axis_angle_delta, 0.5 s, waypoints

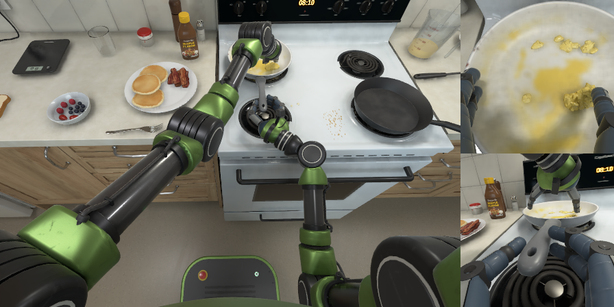R 611 -117 74, 98 20 -2, 20 -98 0, 26, tips 0 -22 146, 12 21 146, -12 21 146. L 851 -121 66, 67 14 -73, 1 -98 -18, 126, tips 0 75 145, 12 -74 147, -12 -74 147. Camera 102 -2 609, 51 -1 -86, -2 -100 0

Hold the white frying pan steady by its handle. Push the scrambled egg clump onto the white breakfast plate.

right position: 0.0 0.0 0.0; gripper: 1.8; thumb: 0.0 0.3 0.0; index: 0.0 -0.9 0.0; middle: 0.0 -0.1 0.0
left position: -0.3 0.2 -2.0; rotation: 0.93 -0.06 0.37 3.8
